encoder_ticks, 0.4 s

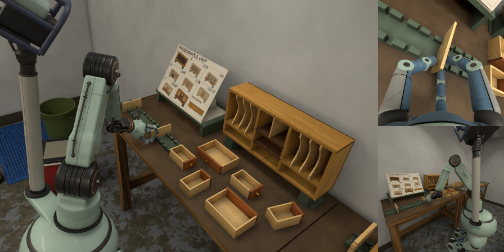R joints -38 24 130 62 -49 67, 462 189 47, 80 -15 -58, -19 -98 0, 22, tips 0 -19 146, 16 10 146, -16 10 146. Torso joints 230. Base. Camera -341 -728 943, 63 53 -57, 68 -73 6
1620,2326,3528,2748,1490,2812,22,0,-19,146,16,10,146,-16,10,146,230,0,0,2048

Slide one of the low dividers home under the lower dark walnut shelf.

1620,2326,3528,2748,1491,2812,8,0,-13,146,10,6,146,-9,6,147,230,0,0,2048
